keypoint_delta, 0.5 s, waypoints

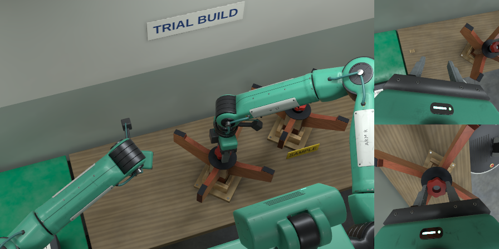R 134 1392 900, 0 100 0, 19 0 -98, 46. L -126 1297 805, 1 87 49, 100 2 -6, 58. Base. Camera 2368, 1 81 58, 100 -2 0

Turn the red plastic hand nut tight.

R499501502500501512506498480 L500500501 B500500500
